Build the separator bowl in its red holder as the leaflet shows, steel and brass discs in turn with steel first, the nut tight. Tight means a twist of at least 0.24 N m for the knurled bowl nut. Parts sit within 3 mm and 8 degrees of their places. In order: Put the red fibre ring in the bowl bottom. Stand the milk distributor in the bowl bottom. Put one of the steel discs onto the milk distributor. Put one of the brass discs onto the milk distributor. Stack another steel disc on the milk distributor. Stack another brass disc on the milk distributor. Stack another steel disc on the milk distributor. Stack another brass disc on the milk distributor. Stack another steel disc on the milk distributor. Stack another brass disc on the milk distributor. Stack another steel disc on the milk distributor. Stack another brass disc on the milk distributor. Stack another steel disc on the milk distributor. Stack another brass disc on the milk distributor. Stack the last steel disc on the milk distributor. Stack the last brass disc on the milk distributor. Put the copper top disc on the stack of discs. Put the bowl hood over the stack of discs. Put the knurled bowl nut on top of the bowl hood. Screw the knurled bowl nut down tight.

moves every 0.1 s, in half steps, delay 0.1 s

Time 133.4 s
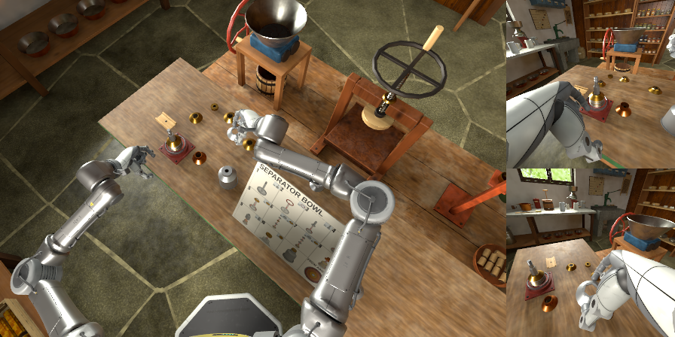C566 R480733391450587494492502600031t514518625i516582624m507549568r489546560e571679304 L407752367550587503506500400042t512489631i516409632m507453580r489457571e338738267

R395490511502520500500t503528491
R395496511502522502500t503528491
R394506509500522502500t503528491
R396514509500524500500t503528491e386518526
R400522508502526500500t503528491e381520520
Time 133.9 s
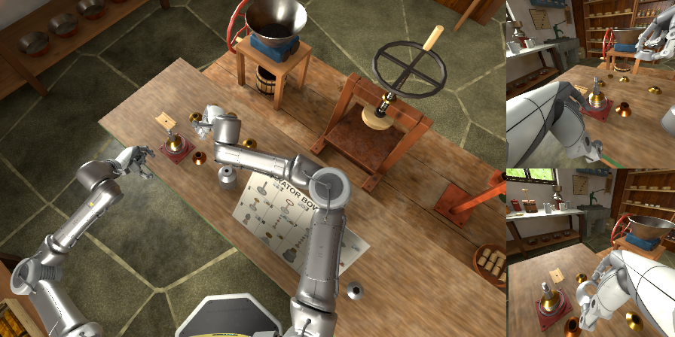C566 R451732395450586504511502599031t514518625i516582624m507549568r489546560e546680314 L406752367550587503506500400042t512489631i516409632m507453580r489457571e338738267

R404528508502528500500t503528491e381528512
R420532508500522500500t503528491
R445530508502512500500t503528491
R471520507502506502500t503528491
R492510501t503528491
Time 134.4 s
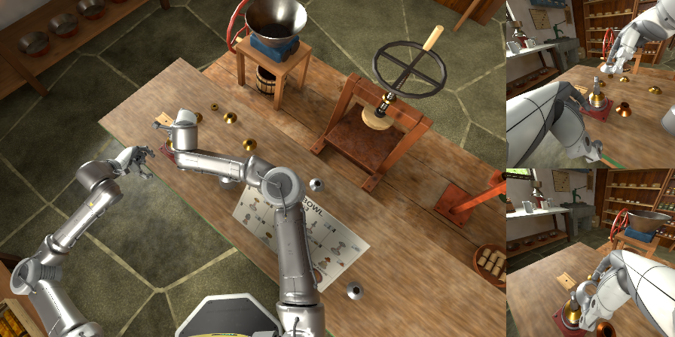C566 R428739398452587513530502595031t514518625i516582624m507549568r489546560e519686316 L406752367550586503506500400042t512489631i516409632m507453580r489457571e338738267

R502500498t503528491
Rt503528491
Rt503528491
Rt503528491
R504498498t503528491
R506498497t503528491 L504496500
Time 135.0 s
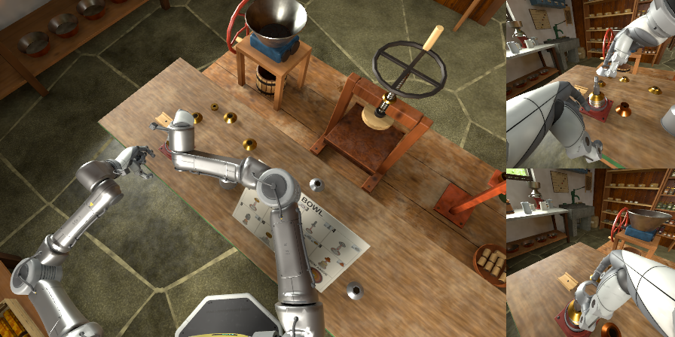C566 R426741399452586514531502595031t514518625i516582624m507549568r489546560e517688316 L406752367550586503506500400042t512489631i516409632m507453580r489457571e338738267

R508498497t503528491
Rt503528491
Rt503528491
Rt503528491
R500498498t503528491
R484500504t503528491
